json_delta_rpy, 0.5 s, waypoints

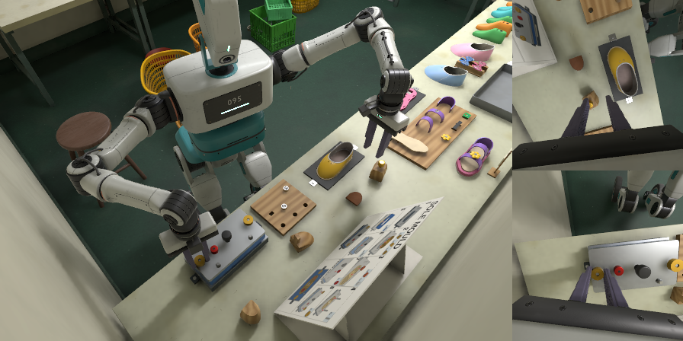R 509 -298 81, 0 0 -100, -1 100 0, 29. L 460 330 133, 0 1 -100, -99 -10 0, 40. Base. Camera 954 -328 954, -57 28 -77, 48 88 -4

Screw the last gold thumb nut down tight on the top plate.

{"right": {"position": {"x": 0.4, "y": 0.2, "z": 0.2}, "rotation": {"roll": 0.0, "pitch": 0.0, "yaw": -52.9}, "grip": 0.00}, "left": {"position": {"x": 0.0, "y": 0.0, "z": -0.1}, "rotation": {"roll": -0.5, "pitch": 0.1, "yaw": 0.0}}}
